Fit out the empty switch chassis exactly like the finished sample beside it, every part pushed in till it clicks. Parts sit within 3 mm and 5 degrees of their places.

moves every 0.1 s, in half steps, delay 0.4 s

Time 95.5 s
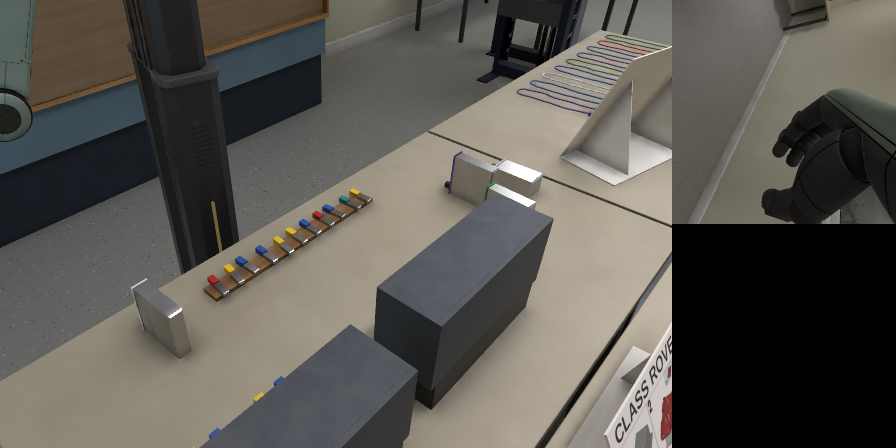C537 R273620399449577462560500420038t519527648i531584650m508585650r486549580e342613487

B499500500
B496500506
B492500512
B488500519
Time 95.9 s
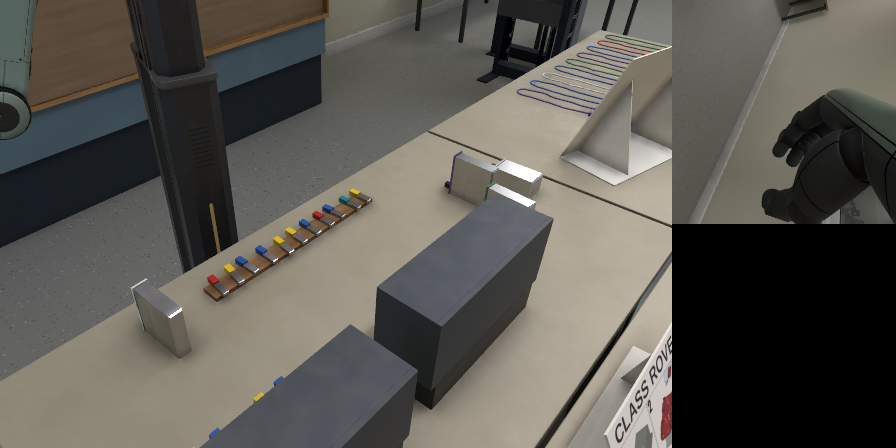C537 R268620404447577464556500417038t519527648i531584650m508585650r486549580e341614488

B484500525
R504498499 B480499530
B476499536
B472499540
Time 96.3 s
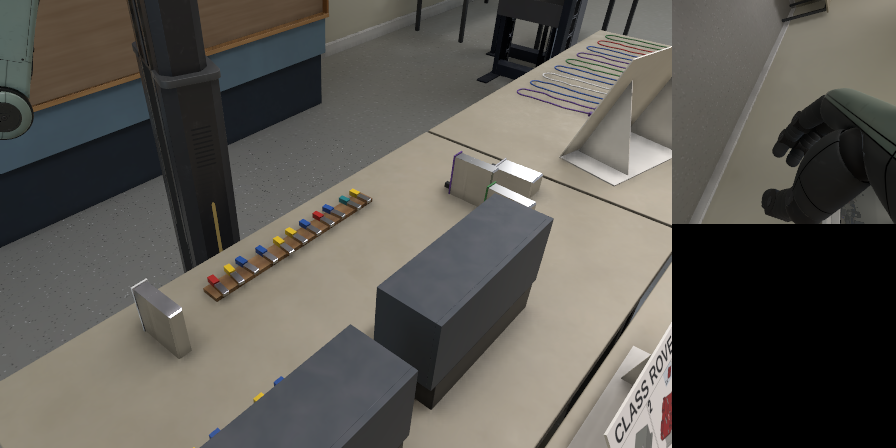C537 R271620403448577464557500418038t519527648i531584650m508585650r486549580e343614489

B469499544
B466498550
B463498554
R502500499 B460498556
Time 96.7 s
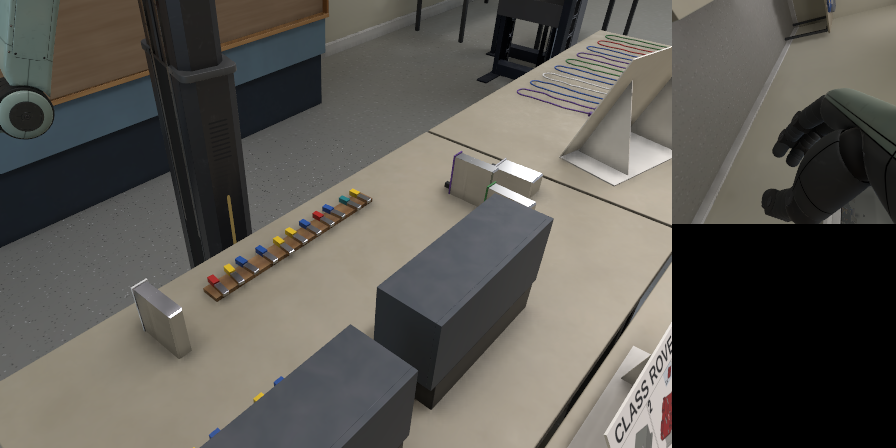C537 R289620397451577459565500424038t519527648i531584650m508585650r486549580e353614489

B459498559
B457497564
B455497566
B454497566
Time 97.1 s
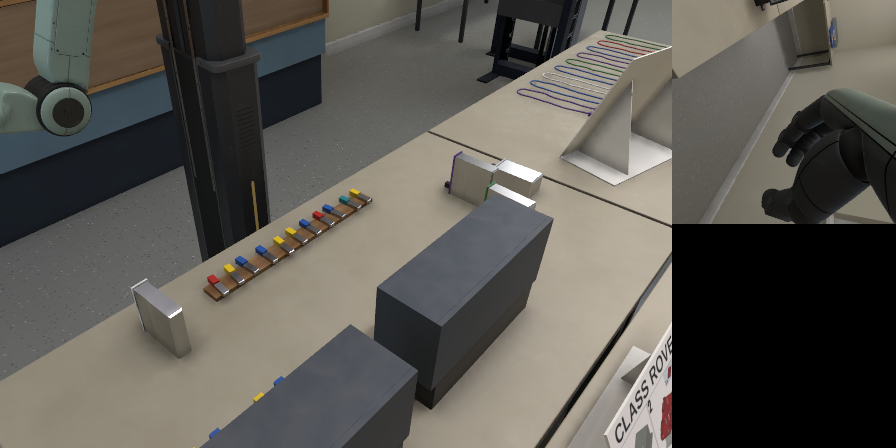C537 R321620392458577452575500434038t519527648i531584650m508585650r486549580e370614493

R500498502 B453497567
B453497568
B453497568
B454497568
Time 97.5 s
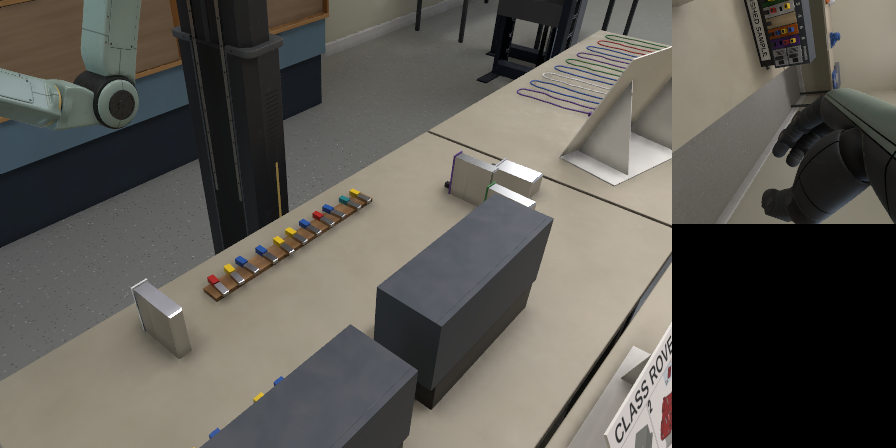C537 R362620392468577445586501450038t519527648i531584650m508585650r486549580e391614500

B454497567
B455497565
B457497563
B459497559
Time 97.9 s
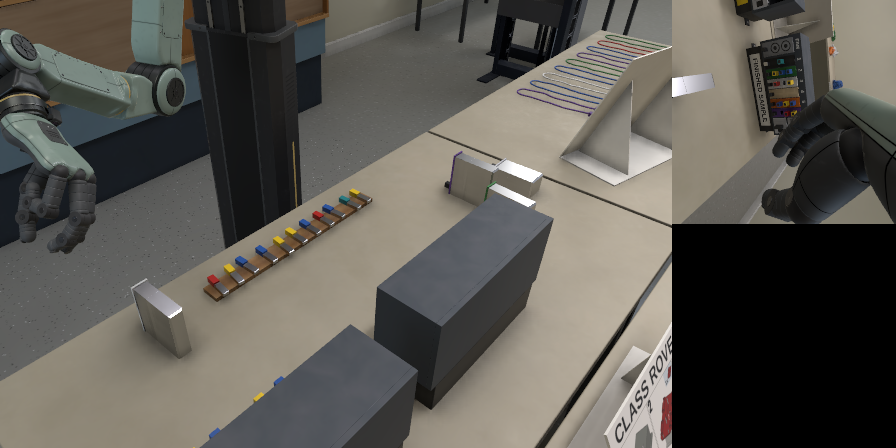C537 R406620402480577439595501469038t519527648i531584650m508585650r486549580e411614513

B461497556
B463498552
B466498548
R498500499 B469498544
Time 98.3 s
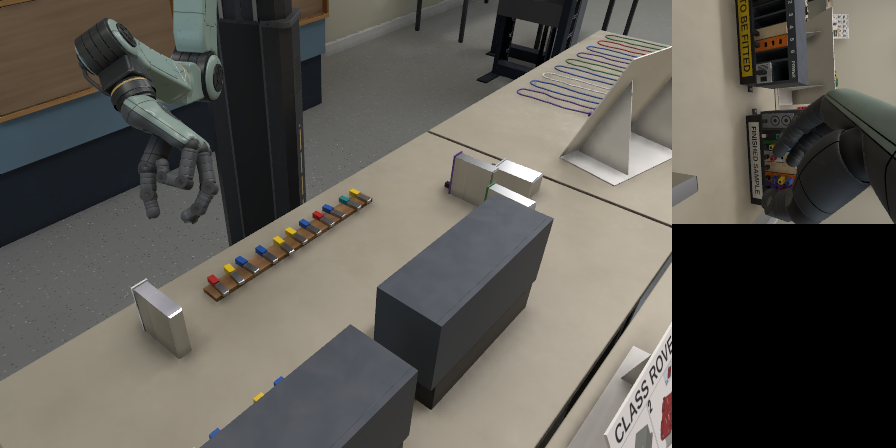C537 R445620419492577437599501489038t519527648i531584650m508585650r486549580e428614530

B473498539
B476498533
R497502496 B480499528
B484499522
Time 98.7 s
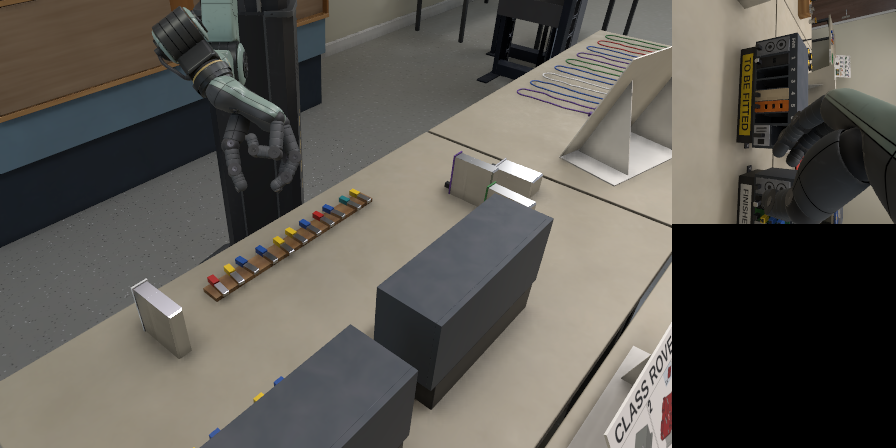C537 R474620439503577436600501505038t519527648i531584650m508585650r486549580e438614545

B488499518
R497500498 B492499513
hold
hold
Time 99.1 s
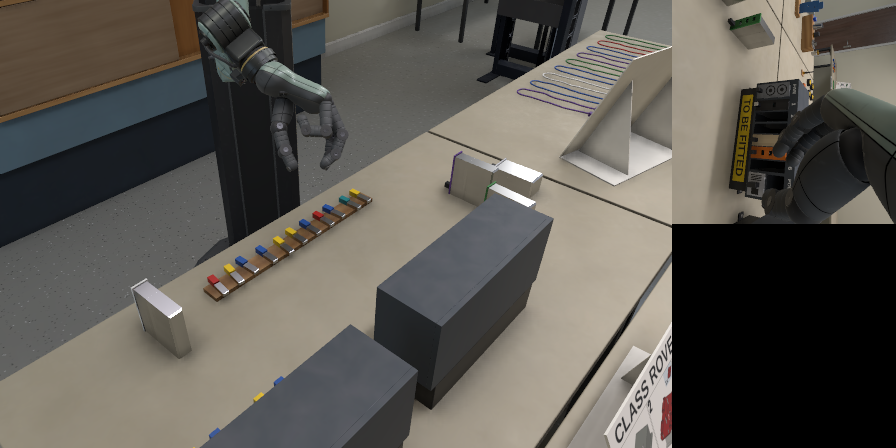C537 R491620455510577437599501516038t519527648i531584650m508585650r486549580e444614557

hold
R501500498
hold
hold
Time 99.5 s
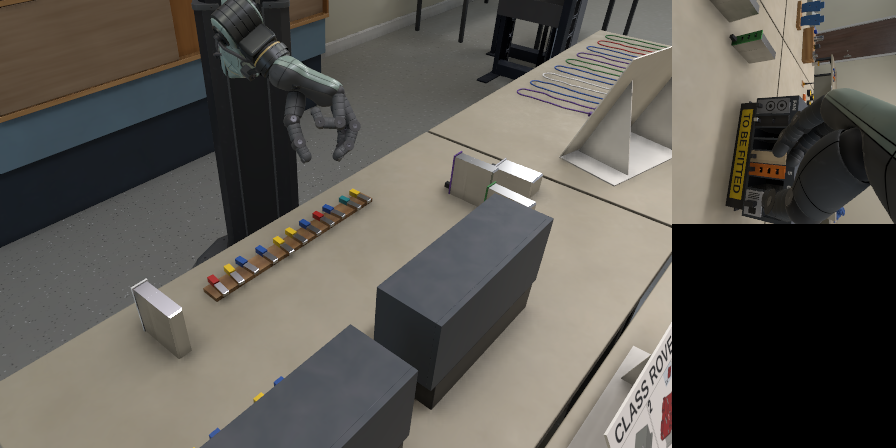C537 R495620461512577437598501520038t519527648i531584650m508585650r486549580e445614561

hold
hold
hold
R500504500
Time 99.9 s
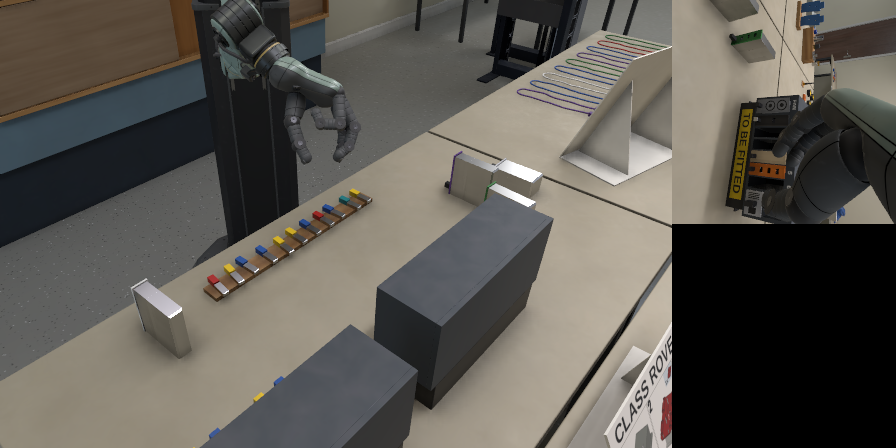C537 R495620460512577437598500520038t519527648i531584650m508585650r486549580e445613560

R500514500e500514500
R500528500e500530500
R500540500e500540500
R500548500e500542504
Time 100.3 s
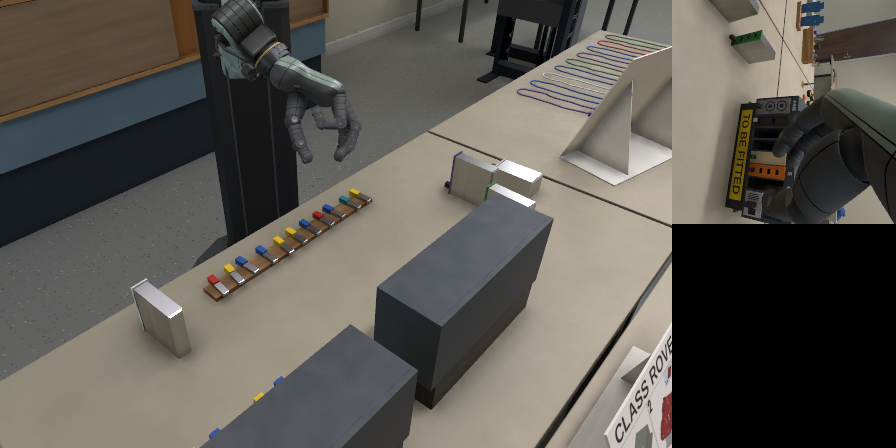C537 R496620460512577437598500520038t519527648i531584650m508585650r486549580e446613560

R500548500e500542504
R500544500e499542502
R500540500e500542500
R500540500e500542500
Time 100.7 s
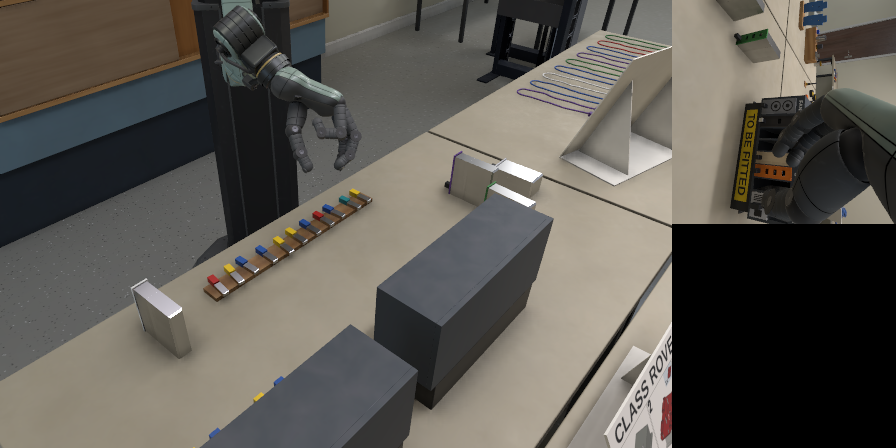C537 R496626460512577437598500520038t519527648i531584650m508585650r486549580e446619561

R500540500e500542500
R500540500e500542500
R500542500e500542500
R500542500e500542500
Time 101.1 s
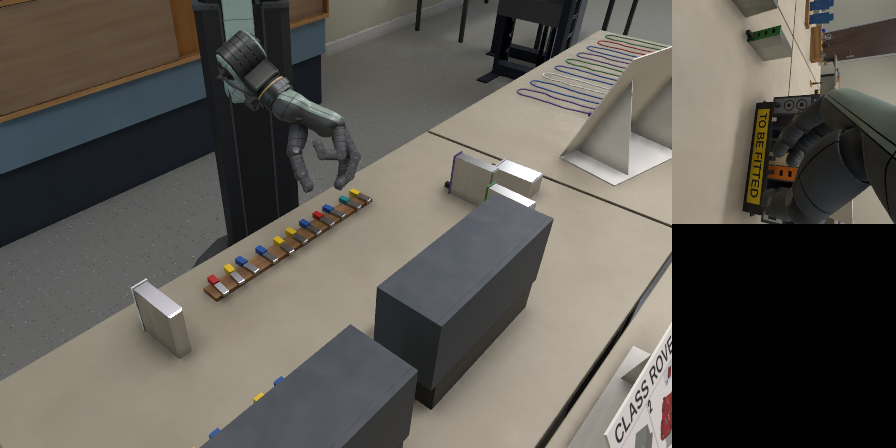C537 R496636460512577437598500520038t519527648i531584650m508585650r486549580e445628561

R500542500e500542500
R500540500e500542500
R499540502e500542500
R499534502e501540498
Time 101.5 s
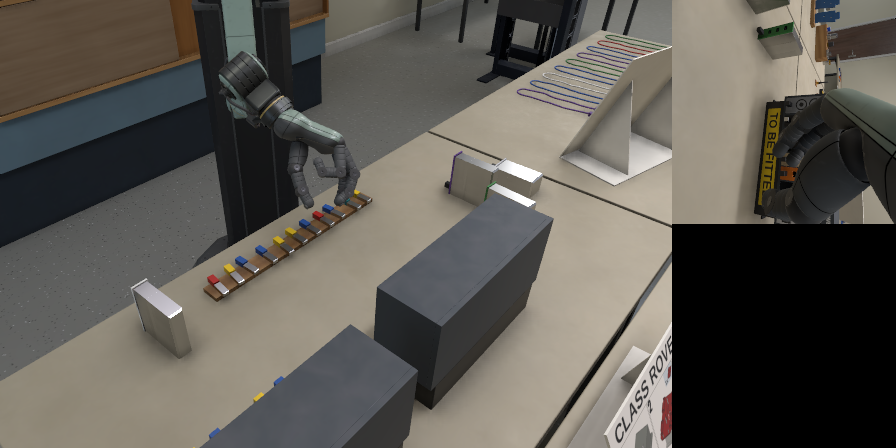C537 R496645460512577437598500520038t519527648i531584650m508585650r486549580e445637561

R500522500e501534494
R501508498
hold
hold
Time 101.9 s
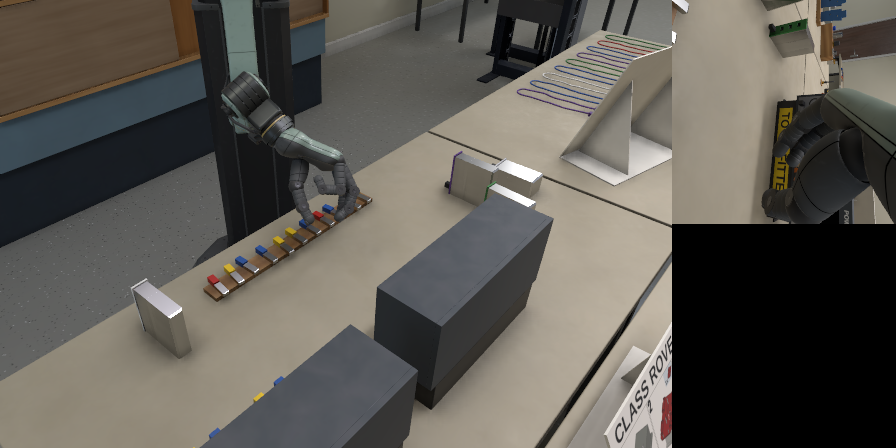C537 R496654460512577437598500520038t519527648i531584650m508585650r486549580e445647561

hold
hold
R523488516505512491500t500497500i500504500m500503500
R548472534510524483500t500493500i500507500m500507500
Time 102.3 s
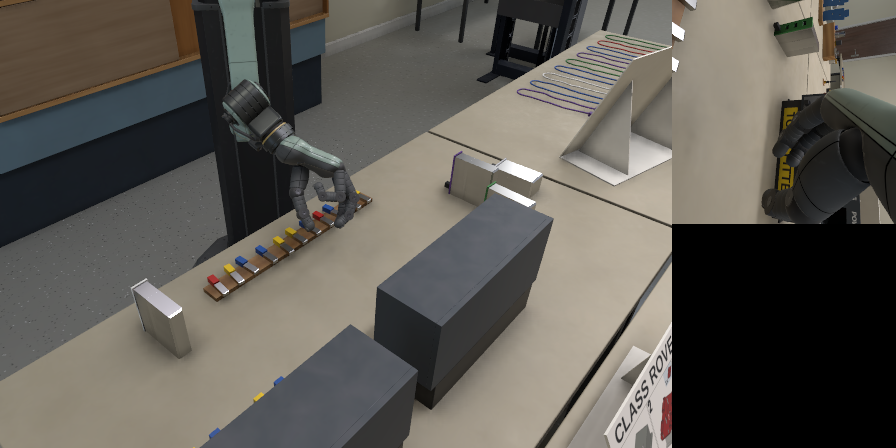C537 R496657460512577437598500520038t519527648i531584650m508585650r486549580e446651560

R555468540510528480500t500490500i500510500m500510500
R555472540510530480500t500489500i500510500m500511500
R553480539511528478500t500490500i500510500m500510500
R553482537511528478500
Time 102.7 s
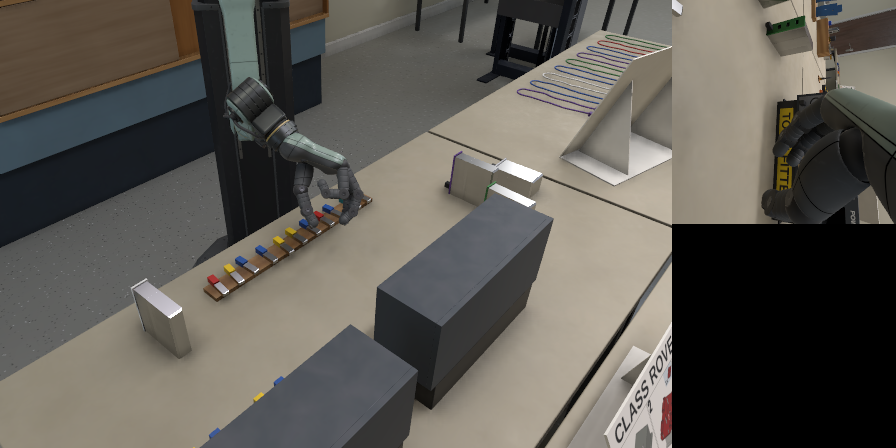C537 R499655463512578439599496514042t519526648i531587650m508586650r486549580e446651561

R554488538510528480500
R556494539510528480500
R553498539511528478500
R552498538511528478500
